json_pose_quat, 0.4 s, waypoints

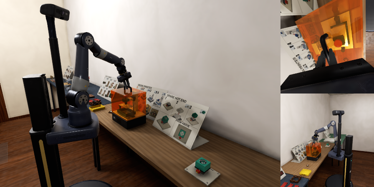R 446 250 321, 30 11 -95, -89 -33 -32, 14. Base. Camera 148 -1099 649, 28 92 -27, 96 -29 -1
{"arm": {"position": [0.446, 0.250, 0.321], "rotation": [0.134, -0.810, 0.564, -0.092], "gripper": 0.014}, "base": [0.000, 0.000, 0.000]}

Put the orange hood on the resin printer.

{"arm": {"position": [0.446, 0.250, 0.320], "rotation": [0.133, -0.810, 0.564, -0.092], "gripper": 0.045}}
